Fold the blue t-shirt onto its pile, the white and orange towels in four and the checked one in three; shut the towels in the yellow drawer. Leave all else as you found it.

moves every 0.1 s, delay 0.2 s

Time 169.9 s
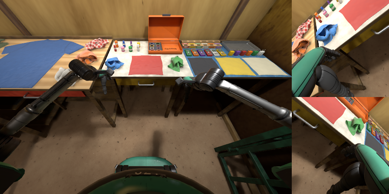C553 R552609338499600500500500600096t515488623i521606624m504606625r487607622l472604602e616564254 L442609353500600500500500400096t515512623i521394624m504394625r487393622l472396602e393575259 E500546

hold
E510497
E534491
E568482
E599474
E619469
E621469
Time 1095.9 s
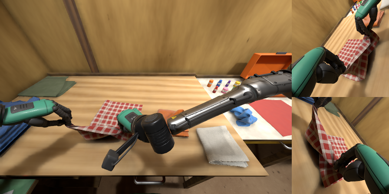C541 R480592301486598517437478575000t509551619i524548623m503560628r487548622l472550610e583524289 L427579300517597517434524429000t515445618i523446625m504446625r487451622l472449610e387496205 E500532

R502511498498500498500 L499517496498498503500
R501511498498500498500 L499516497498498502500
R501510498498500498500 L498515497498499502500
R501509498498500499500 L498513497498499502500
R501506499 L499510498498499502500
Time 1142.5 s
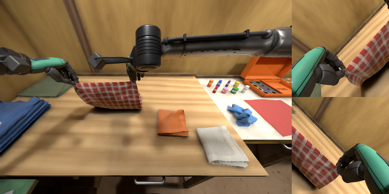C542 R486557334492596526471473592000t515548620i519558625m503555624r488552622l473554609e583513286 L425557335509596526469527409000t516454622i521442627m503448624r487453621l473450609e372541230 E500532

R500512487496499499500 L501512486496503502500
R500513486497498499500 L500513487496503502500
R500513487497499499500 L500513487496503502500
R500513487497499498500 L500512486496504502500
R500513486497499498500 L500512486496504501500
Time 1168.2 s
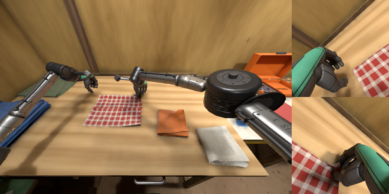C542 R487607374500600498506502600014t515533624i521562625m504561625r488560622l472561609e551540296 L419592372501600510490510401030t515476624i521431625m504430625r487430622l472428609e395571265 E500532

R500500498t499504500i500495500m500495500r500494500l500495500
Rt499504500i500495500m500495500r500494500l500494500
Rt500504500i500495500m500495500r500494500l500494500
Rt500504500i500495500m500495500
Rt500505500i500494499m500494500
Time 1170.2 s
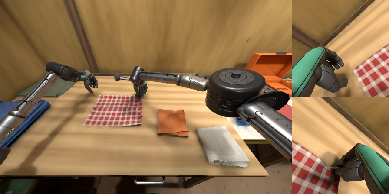C542 R487606373500600498505502600000t515542624i522551626m504548626r487547622l472549609e552539296 L419592372501600510490510401030t515476624i521431625m504430625r487430622l472428609e395571266 E500532

R503489501501499500500
R503490500
R503490499501499500500
R502489498
R502489498501499500500
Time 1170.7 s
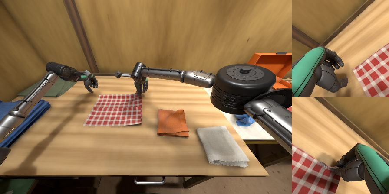C542 R489601374500600500503500600000t515542624i522551626m504548626r487547622l472549609e555537296 L419592373501600510490510401030t515476624i521431625m504430625r487430622l472428609e395571266 E500532

R502490498
R502490497501499500500
R501489496
R502490496501499500500e505492500
R502491497e505492499
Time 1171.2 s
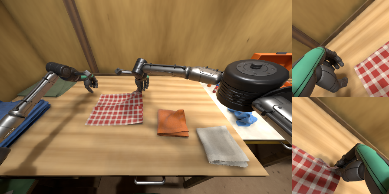C542 R490595373500600501502499600000t515542624i522551626m504548626r487547622l472549609e558534296 L419592372501600510490510401030t515476624i521431625m504430625r487430622l472428609e395571266 E500532

R501494497e503494499
R500496498
R500498499
hold
R500499500501500500500
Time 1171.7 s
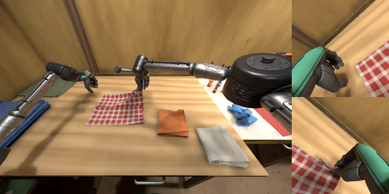C542 R490592371500600502501498600000t515542624i522551626m504548626r487547622l472549609e560531296 L419592373501600510490510401030t515476624i521431625m504430625r487430622l472428609e395571266 E500532

hold
hold
L501501500t500499500i500501500m500501500r500501500l500501500
L502502501t501496500
L505505503499500500500t500499500
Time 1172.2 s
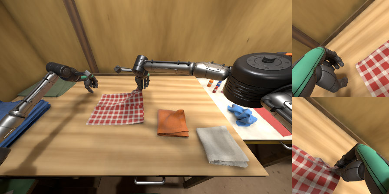C542 R490591371500600503501497600000t515542624i522551626m504548626r487547622l472549609e560531296 L419592373501600510490510401030t515476624i521431625m504430625r487430622l472428609e395571266 E500532

L507506504499499500500t501496499i500501500
L508507505498499500500t500501500i500500501
L508508505498499500500
L509509505498499501500
L508509505498498501500
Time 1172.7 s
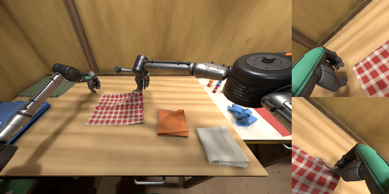C542 R490591371500600503501497600000t515542624i522551626m504548626r487547622l472549609e560531296 L422595375501600507491507401026t515473624i521432625m504431625r487431622l472429609e398572268 E500532

L508510505498498500500
L508510505498499500500
L507510504498499500500
L506510503498499500500
L506511503499499500500
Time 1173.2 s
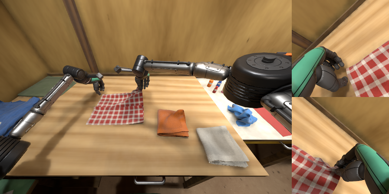C542 R490591371500600503501497600000t515542624i522551626m504548626r487547622l472549609e560531296 L426601377500600503494503400028t515474624i521432626m504431625r487431622l472429609e402573271 E500532

L505511502499499500500
L504511501499498500500
L504510501
L503507501
L501504500
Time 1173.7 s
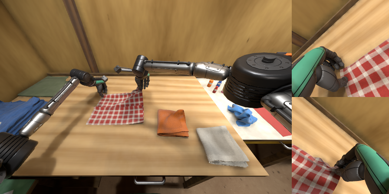C542 R490591371500600503501497600000t515542624i522551626m504548626r487547622l472549609e560531296 L429607378500600501496501400028t515474624i521432626m504431625r487431622l472429609e405574273 E500532

L500503500499500500500
Li500500499
hold
Lt501500501
Lt501499500i500502500m500502500r500502500l500502500
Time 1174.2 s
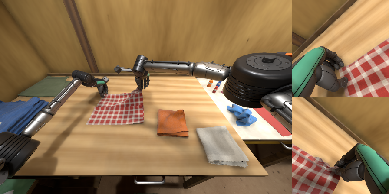C541 R490591371500600503501497600000t515542624i522551626m504548626r487547622l472549609e560531296 L429608379500600500496500400028t514475624i521432625m504431625r487431622l472429609e406575274 E500532

L500502498t501495499m500501500r500505500l500505500
L500503497t502484496i500507498m500504499r500505500
L500502497t503473491i499513496m500507498r500504500l500504500
L500502497t504470488i499516495m501509497
L499501497i499513496m501507498r500503500l500503500
L499500497i500512496m500506498r500504500l500503500
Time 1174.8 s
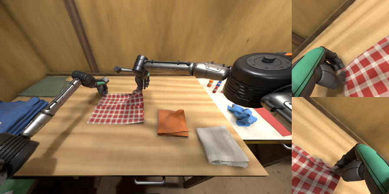C542 R490591371500600503501497600000t515542624i522551626m504548626r487547622l472549609e560531296 L429609378500600500496500400003t517457620i521440623m504437624r487436622l472434609e406575273 E500532

L500500497t502484492i500514496m500505499l500504500
L500501497m500505499r500503500
L500501497t502483492i499515495m500505499r500503500l500503500
L500501497t502482491i499516494m500506498r500503500l500503500
L500501497t502481491
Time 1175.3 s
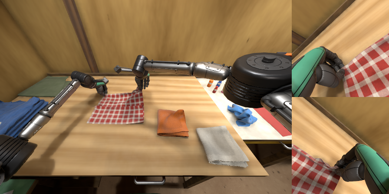C542 R490591371500600503501497600000t515542624i522551626m504548626r487547622l472549609e560531296 L429609376500600500496500400000t517454619i521440624m504442623r487441622l472439609e405576272 E500532

L499501497i500517494r500502500l500502500
Li500518494m500506498
Lt502481490r500502500l500501500
Lt502480489l500502500
L500502499t502479489i498519493m501507498r500502500
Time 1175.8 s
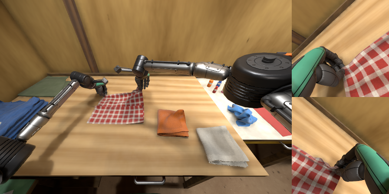C542 R490591371500600503501497600000t515542624i522551626m504548626r487547622l472549609e560531296 L429608375500600500496500400000t517454620i522440625m504443623r487444622l472442609e404576271 E500532

hold
Ll500501500
L500502499t502478488i498520492m500508497r500501500l500502500
Lt502477488r500501500
hold
Lr500501500
Lm501508496r500501500l500501500
Lt503476487
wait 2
R500499499 L500501499i498521491
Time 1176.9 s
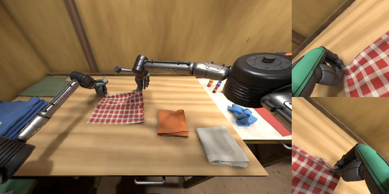C541 R490591371500600503501497600000t515542624i522551626m504548626r487547622l472549609e560531296 L429608375501600500496500400000t517454621i522441626m504444624r487448622l472447609e404576271 E500532

R500499498 L500499498
R501498497 L500495497
R501497496 L500490496r500501500e494495499
R500495495 L500487495i495519492
R500495494 L499486495
R500495493 L499486495
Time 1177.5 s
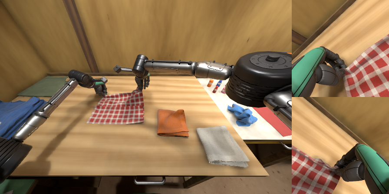C542 R490590370500600503501497600000t515542624i522551626m504548626r487547622l472549609e561530296 L429606374500600500496500400000t517453621i525443625m504444624r487448622l472447609e403575270 E500532

R500496493 L500487494
R500496493 L501488493m500508497
R501496492 L500489492
R501496491 L499489492501500500500
R500496490501500500500 L499490491i496520491m501508496l500501500
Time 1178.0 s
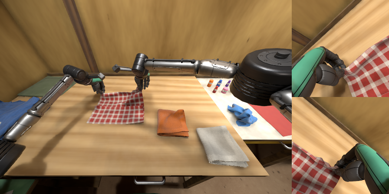C542 R490588366500600503501497600000t515542624i522551626m504548626r487547622l472549609e564529295 L429599370500600500496500400000t516453621i523442626m504445624r487449622l472447609e400573269 E500532

R500496489 L499491489502500500500
R501497488501500500500 L499492489502500500500
R500497488502500500500 L500492488502501500500
R500497487502500500500 L500492488502501500500
R501497487 L500493488503501500500
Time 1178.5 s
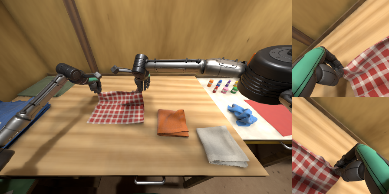C542 R491586360500600505501495600000t515542624i522551626m504548626r487547622l472549609e567527295 L429594365500600503496503400000t513453621i516440626m504446624r487449622l472448609e396573265 E500532

R500497487501500500500e505493498 L500494487503500500500
R500498487502500500500 L500495487502500500500
R500499486502500499500 L499496487502501499500
R500499486502500500500 L499497487502501499500
R500500486502500500500 L500498487502500500500
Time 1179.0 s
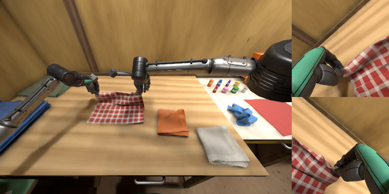C542 R491585354500600509501491600000t515542624i522551626m504548626r487547622l472549609e570524294 L428590359500600508495508400000t514453621i517440626m504446624r487449622l472448609e391573259 E500532

R500501487503499500500 L500499488503500500500
R500503486503499500500 L500500488504500500500
R501504486503499500500 L499501487503500500500
R500504486503500500500i496479490 L500501487503500500500
R500504486503500500500 L500502488503500499500
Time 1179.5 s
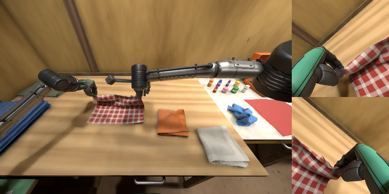C542 R491586346500599514500486599000t515542624i522550626m504548626r487547622l472549609e573524293 L428590352501599514495514401000t514453621i517440626m504446624r487449622l472448609e387572252 E500532

R500505487504499500500e502498499 L500503488503500499500
R500506487504499500500e501497499 L499503488504500500500
R500505487503499500500 L500503488504500500500
R500506486503499500500 L500504488503500500500
R500507487504500500500 L500505488503500500500
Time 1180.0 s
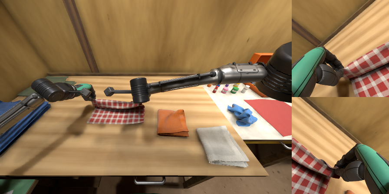C542 R491589340499598520498480598000t515542624i522550626m504548626r487547622l472549609e574524293 L428592346501598521495521402000t514453621i517440626m504446624r487449622l472448609e382570243 E500532

R500508488504500500500 L500506489504500500500
R500508488504499500500 L500506489504500500500e491488484
R500509488505499500500 L500506489505500499500e492488484
R501509489505499500500 L500506489505500499500
R500510489505499500500 L500507490505500500500
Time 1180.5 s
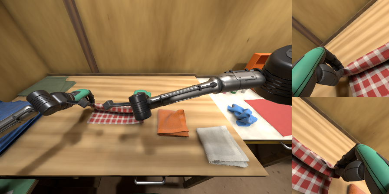C542 R491592333499596528497472596000t515542624i522550626m504548626r487547622l472549609e574526293 L428594340501596528495528404000t514453621i517440626m504446624r487449622l472448609e378565234 E500532

R500509489505500500500 L500507490505500500500
R500510490505500500500e493503502 L501508491505500500500
R500508492505499500500 L501507492504501500500
R500506494 L500505494503500500500t505476487
R500504495502500500500 L500503496502500500500
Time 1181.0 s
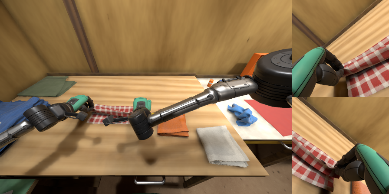C542 R491598328499593537496463593000t515542624i522550626m504548626r487547622l472549609e572529294 L428598336502593537495537407000t514453621i517440626m504446624r487449622l472448609e376563226 E500532

L500501498e499498497
hold
hold
hold
hold
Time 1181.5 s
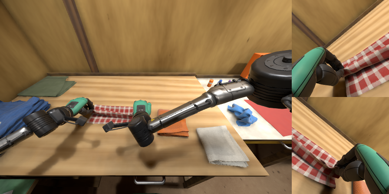C542 R491599326498592539496461592000t515542624i522550626m504548626r487547622l472549609e571530294 L428599334502592539495539408000t514453621i517440626m504446624r487449622l472448609e376564223 E500532

R500501500501500500500 L500500500501500500500
R500502499502500500500 L500502499502500500500
R500505498503500500500 L500504498503500499500
R501507497504500500500 L500505498505500499500
R500508497506500500500 L500506497506500500500
R500508497506500500500 L501507497506500500500
R500508497506500500500 L500507497506500500500r500501500
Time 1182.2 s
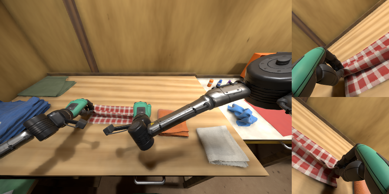C542 R491601326498590543496457590000t515542624i522550626m504548626r487547622l472549609e570531295 L428601334503590543495543410000t514453621i517440626m504446624r487449622l472448609e378567220 E500532

R500507497505500500500 L500506497505500499500
R500505498504500500500 L500504498504500500500
R500503499 L500503499502500500500
R500502499501500500500 L500501499501500500500
hold
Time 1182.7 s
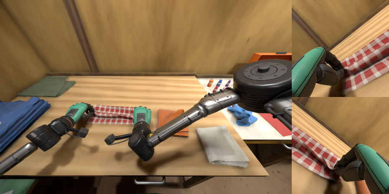C542 R491604325498586551496449586000t515542624i522550626m504548626r487547622l472549609e566535295 L428604333503586551495552414000t514453621i517440626m504446624r487450622l472448609e382574213 E500532

hold
hold
R500499499t504532484i497482491m500491495r500501500 Lt505479489i503521492m501506497r500499500l500499500
Rt502520492i498489495m500496497r500503500l500502500 L500499499500499500500t503491496i503515495m501502499r500496500l500496500
R500498500500501501500t501501498i499503499m500507499r500506499l500507500 Lt501506502i502504499m500497501r500492500l500493500
R500498500t501499500i499501499m502505500r500505500l500505500 L501498500500499500500t500512503i501501499m500496500r500492500l500493500
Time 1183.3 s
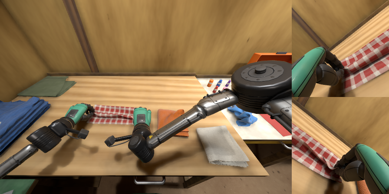C542 R491605325498585552496448585000t515542624i522551626m502548625r488547622l472549609e566536296 L428604332503585552495552415000t515453621i519441626m504446624r487450622l472447609e383575212 E500532

R500498500500501500500t501492501i499508500m501510500r500507500l500508500e497497500 L501498501500499500500t499516503i501498499m500493500r500492500l500493500
R500498500t501494501i499503499m501505500l500504500 L500498500500499500500t500512503i501498500m500496501r500497500l500496500
R500498500500501500500t501489500i499509499m501509500r500508500l500506500 L499497500500499500500t500508501i501494500m500495501r500495500l500494500
R500498500500501500500t500497500i500501500m500502500r500504500 L500497500500499500500t500502500i500497500l500496500
R500498500500501500500t500494500i500506500m500505500r500508500l500507500 L501497501500499500500t500503500i500495500m500495500r500494500l500495500
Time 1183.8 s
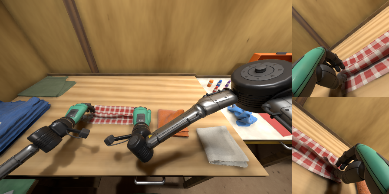C542 R491604325499585552498448585006t515536625i521558625m504558625r488556622l472558609e565535296 L428604332502585552497552415014t515469625i521440625m504439625r487440622l472438609e383576212 E500532

R500498500500501500500t500498500i501502500r500505500 L501498501500499500500t500501500i500498501m500498500r500498500l500498500
R500498500500501500500t500493500i500507500m500507500r500509500l500508500 L500498500t500504500i500495500m500495500r500495500l500495500
R500498500500501500500t500498500i500502500m500502500r500502500l500503500 L500498500500499500500t500501500i500498500m500499500r500499500l500498500
R500498500500501500500t500494500i500506500m500506500r500506500l500507500 L500498500t500505500i500495500m500495500r500495500l500495500
R500498500500501500500i500505500r500504500 L500498500500499500500
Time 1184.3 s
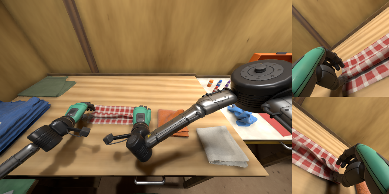C542 R491603325500585552499448585022t515528624i521565625m504565625r488566622l472567609e565535296 L428603333501585552499552415023t515472625i521434626m504434626r487433622l472431609e384577213 E500532

Rt500496500 Li500497500
hold
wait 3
R501497499499500500500t500498500i500501500m500502500r500502500l500502500 L500498499499500500500t500502500i500498500m500498500r500498500l500498500
R501495498497499500500 L499496497498501500500
R502492496495498500500 L497492495495503500500
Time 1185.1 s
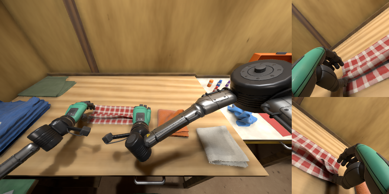C542 R491603325500585552500448585031t515524624i521571625m504570625r487571622l472573609e565535296 L428602333500585552500552415031t515476625i521430625m504430626r487429622l472428609e384577213 E500532

R503489495494496500500t500498500i500502500m500502500r500502500l500502500 L497490494493504500500t500502500i500499500r500499500l500499500
R504486495493494499500t500495500i500505500m500505500r500505500l500505500 L496488494492505501500t500505500i500495500m500495500r500495500l500495500
R505485496492493499500t500495500i500505500e522482493 L495487494492507502500
R507484498492491499500e526481491 L494486496492509502500
R508483499493490499500e527482489 L493486497493510501500e492475502
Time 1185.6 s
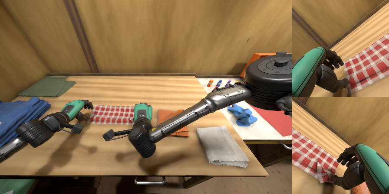C542 R492598323498590544495456590037t515521624i521573625m504573625r487574622l472576609e571531294 L427598330502590544495544410037t515479625i521427626m504427626r487426622l472425609e378566215 E500532

R509484500493491498500e528485488 L493487498493510501500
R509482501493491498500e527484486 L491485499493509502500
R510485500493490499500e527487484 L491487499493509502500e497488504
R510482502493490499500 L491486500493510501500e497486505
R509484502494491499500 L492487499494509501500
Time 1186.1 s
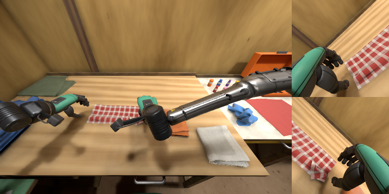C542 R496589321495595531478469593044t515517624i521577625m504577625r487577622l472579609e585521288 L423590328506595531478531408044t514483625i521423625m504423626r487423622l472421609e374554216 E500532

R508488501494492499500 L493490499494508501500
R506490501496494499500 L495491500496506501500
R504493501498497499500 L496494500497504500500
R501496500499499500500
R500498500
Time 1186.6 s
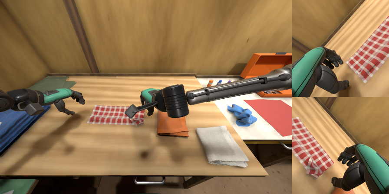C541 R501583322493598520463479591044t515517624i521577625m504577625r487577622l472579609e596517281 L419585328508598520463521410045t514483625i521423625m504423626r487423622l472421609e373550219 E500532

hold
hold
hold
Le502510501
Le503517501
Le504520501
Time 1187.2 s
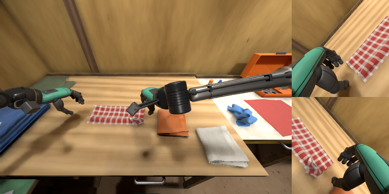C542 R501582322492598519463480590044t515517624i521577625m504577625r487577622l472579609e597516280 L418585327508598518461520410045t514483625i521423625m504423626r487423622l472421609e372550220 E500532

L500500500e506522502
Le508525503
Le509527504
Le511530505
Le513529506
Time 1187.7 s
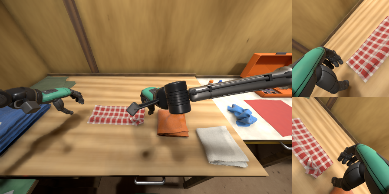C541 R501582322492598519463480590044t515517624i521577625m504577625r487577622l472579609e597516280 L418585328508598518461520410045t514483625i521423625m504423626r487423622l472421609e375561221 E500532

hold
L500499500
hold
hold
L501500500t501500500i500501500m500501500r500501500l500501500
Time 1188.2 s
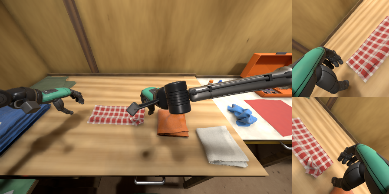C541 R501582322492598519463480590044t515517624i521577625m504577625r487577622l472579609e597516280 L418585328508598518461520410045t514483625i521423625m504423626r487423622l472421609e380571223 E500532

R503499500t500497500i500503500m500503500r500503500l500503500 L504500501t501503500i500497500m500498500r500497500l500497500
R506498500 L509500502
R511497501i500502500r500502500 L516501504t500503500
R516495501501501500500 L522501506501501501500i500499500
R519494501 L527501507e497493516
R520494502501501501500 L530501507500501500500e499495519
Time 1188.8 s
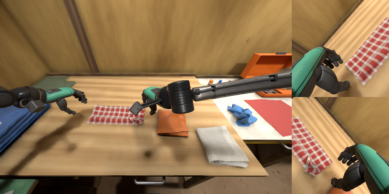C541 R504581323492598519463480590050t515515624i521579625m504579625r487580622l472582609e599516278 L422585329508598518461520410049t515485625i521421625m504421626r487420622l472418609e379569224 E500532

R521494502501501501500 L531502508500501499500
R521493502501501500500 L531501508500501499500
R521494501501502500500e517501482 L532502508500502500500
R521494501e516500481 L532501508
R522494502501501500500 L531502507
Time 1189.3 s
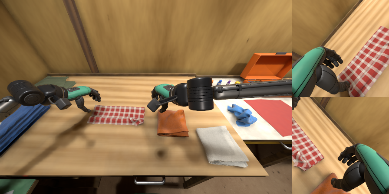C541 R514578324492597521464478591050t515514624i521579625m504580625r487580622l472582609e608518270 L438586333508598518460519411050t515486625i521421625m504421626r487420622l472418609e379568235 E500532

R522493502501501500500 L531501506501502499500
R524495502501502501500 L531501504501504499500
R526496502501502501500 L531500502501507499500
R529497503501502500500 L531500499502510499500
R530497503501502500500 L531500498502512498500
